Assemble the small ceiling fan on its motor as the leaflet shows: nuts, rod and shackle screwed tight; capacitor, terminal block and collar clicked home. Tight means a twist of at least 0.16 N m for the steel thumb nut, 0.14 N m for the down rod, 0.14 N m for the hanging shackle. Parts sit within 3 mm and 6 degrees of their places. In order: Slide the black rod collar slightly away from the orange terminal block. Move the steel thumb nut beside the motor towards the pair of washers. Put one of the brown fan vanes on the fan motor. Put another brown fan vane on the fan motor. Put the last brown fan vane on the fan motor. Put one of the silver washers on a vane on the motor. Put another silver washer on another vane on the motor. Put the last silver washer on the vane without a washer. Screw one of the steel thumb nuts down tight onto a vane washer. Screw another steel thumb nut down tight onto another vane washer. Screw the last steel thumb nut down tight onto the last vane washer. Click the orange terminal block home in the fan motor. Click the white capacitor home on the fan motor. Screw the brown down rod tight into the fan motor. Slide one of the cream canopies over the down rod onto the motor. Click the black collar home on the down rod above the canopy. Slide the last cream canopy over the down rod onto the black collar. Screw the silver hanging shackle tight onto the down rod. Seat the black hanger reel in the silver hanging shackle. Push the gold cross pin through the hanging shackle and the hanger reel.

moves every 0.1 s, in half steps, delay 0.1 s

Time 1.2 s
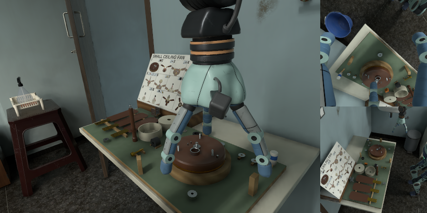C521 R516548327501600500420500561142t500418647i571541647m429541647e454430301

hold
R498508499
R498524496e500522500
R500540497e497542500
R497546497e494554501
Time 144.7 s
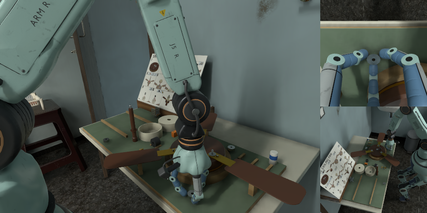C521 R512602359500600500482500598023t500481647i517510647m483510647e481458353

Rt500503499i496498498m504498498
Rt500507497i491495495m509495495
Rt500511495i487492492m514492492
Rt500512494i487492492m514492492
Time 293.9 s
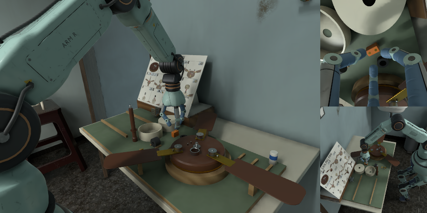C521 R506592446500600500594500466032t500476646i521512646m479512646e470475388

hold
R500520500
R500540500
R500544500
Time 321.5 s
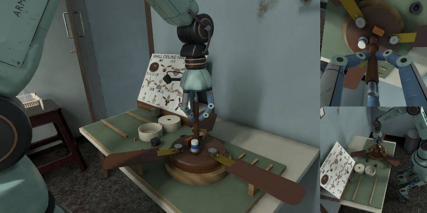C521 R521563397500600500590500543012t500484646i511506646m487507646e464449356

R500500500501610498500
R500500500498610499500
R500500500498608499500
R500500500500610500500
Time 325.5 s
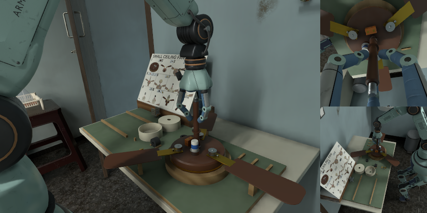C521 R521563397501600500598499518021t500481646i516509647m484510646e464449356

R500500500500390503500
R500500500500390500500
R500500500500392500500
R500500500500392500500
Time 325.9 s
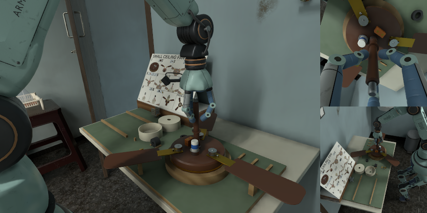C521 R521563397500600500554500584021t500481646i516509647m484510646e464449356

R500500500500390500500
R500500500500392500500
R500500500502390501500
R500500500502390501500
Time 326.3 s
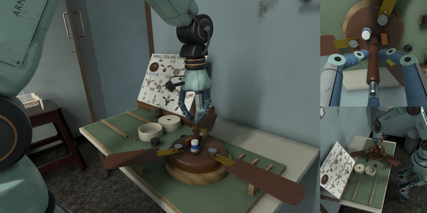C521 R521563397500600500475500597021t500481646i516509647m484510646e464449356

R500500500500392500500
R500500500500390500500
R500500500500392500500
R500500500500392500500
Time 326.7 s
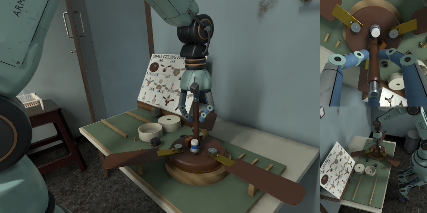C521 R521563397500600500413500549021t500481646i516509647m484510646e464449356

R500500500500390500500
R500500500500392500500
R500500500500400500500
R500500500500436500500
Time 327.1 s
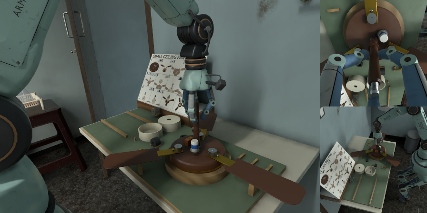C521 R521563397500600500404500471021t500481646i516509647m484510646e464449356

hold
R500500500500496500500
hold
hold
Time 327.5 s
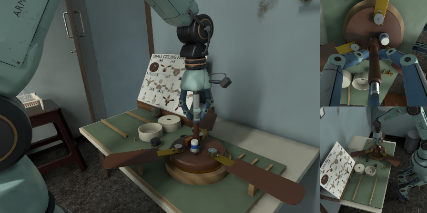C521 R521563397500600500408500461021t500481646i516509647m484510646e464449356

R500500500500502500500t500504500i496498500m504497500
R500500497500506500500
R500500497500510500500t500504500i496498500
R500500500500518500500t500505500i495497500m501500500
R500500500500552500500t500503499i496498498m505498498
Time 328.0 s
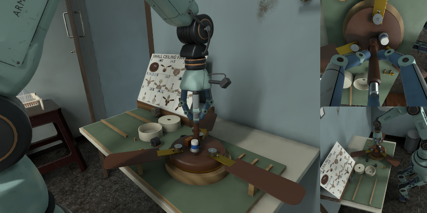C521 R521563397500600500406500467015t500484647i514508647m486508647e464449356

R500500500500590500500t500506497i491495495m510494495
R500500500500606500500t500508495i488494492m512491492
R500500500500610500500t500509495i486495492m512490492
R500500500500610500500t500510495i485495492m513490492
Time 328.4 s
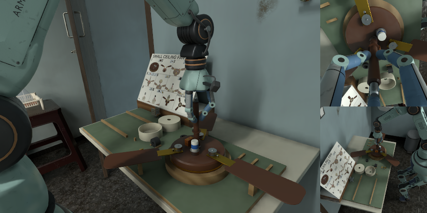C521 R521563397500600500405500531012t500486646i513506646m488508646e464449356

R500498500498610499500t500511495m513490492
R500498500498610499500i485495492m513489492
R500498500500610500500
R500498500500610500500
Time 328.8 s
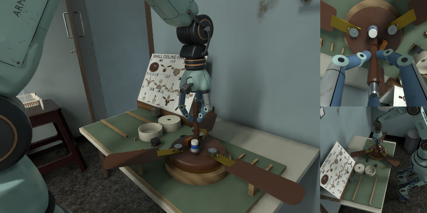C521 R521563397500600500457500591012t500486646i513506646m488508646e464449356

R500498500500612500500
R500498500498610499500
R500498500498608499500
R500498500500610500500
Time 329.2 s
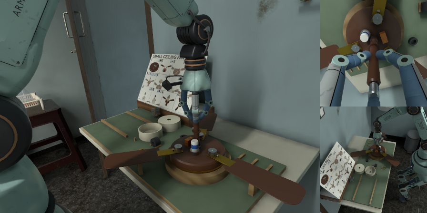C521 R521563397500600500547500588012t500486646i513506646m488508646e464449356

R501498498500610500500i484496492m512488491
R501498498500610500500
R500498500500610500500
R501498498498610499500
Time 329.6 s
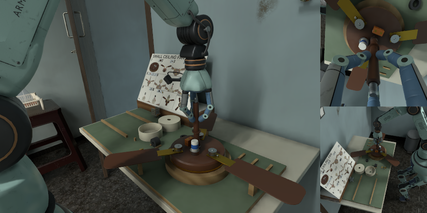C521 R521563397500600500594500535012t500486646i512506646m488507646e464449356

R501498498498610499500
R500498500500610500500
R501498498500610500500
R501498498498608499500
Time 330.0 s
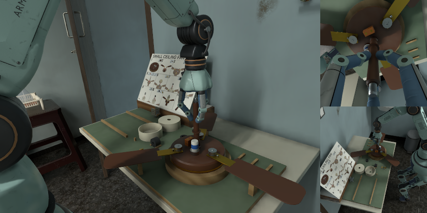C521 R521563397500600500589500455012t500486646i512506646m487507646e465449356

R498498499498610499500
R498498499498612499500
R498498499498608499500
R498498499500610500500
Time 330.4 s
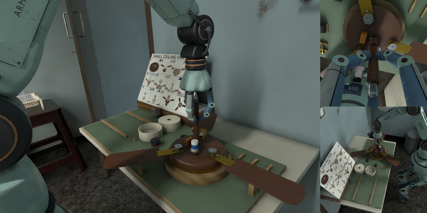C521 R521563397500600500528500404012t500486646i512506646m487507646e465449356

R498498499501610498500
R500498500498610499500
R500498500498602499500
R500498500500564500500
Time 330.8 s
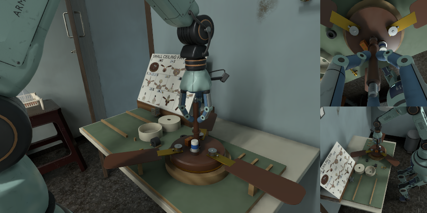C521 R521563397500600500449500414012t500486646i512507646m487507646e464449356

R500498500500524500500
Rt500509495i488497494m511490493
Rt500508496i490498496m509491495
R500498500500500500500
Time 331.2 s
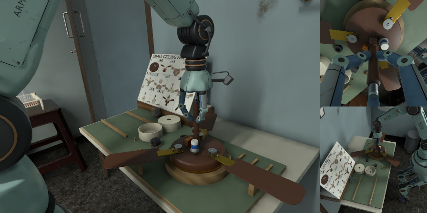C521 R521563397500600500434500425012t500486646i512507646m487507646e465449356

Rm509491494
hold
hold
hold
R500498500500490500500t500504498i495499498m505496497
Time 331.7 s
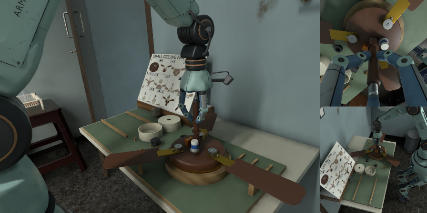C521 R521563397500600500434500425012t500486646i512507646m486507647e465449356

R500498500500472500500t500501500i499500500m500500501
R500498500500440500500t500498500i502501500m498501500
R497498500500408500500t500496500i504501500m497502500
R497500500500392500500
